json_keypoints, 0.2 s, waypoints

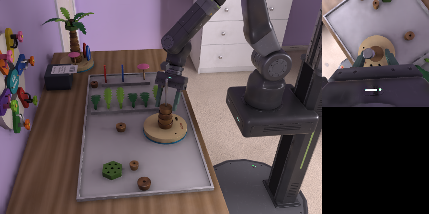R 465 63 119, 25 43 -87, 86 -50 0, 57. Base. Camera 625 1091 838, -11 -81 -57, -99 12 2
{"arm": {"points": [435.0, 11.2, 223.3, 431.8, 82.4, 119.4, 498.0, 43.8, 119.2]}, "base": [0.0, 0.0, 0.000]}

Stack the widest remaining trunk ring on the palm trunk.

{"arm": {"points": [431.6, 3.9, 240.0, 428.6, 74.9, 136.1, 494.7, 36.3, 135.9]}, "base": [-0.1, 0.1, 0.000]}
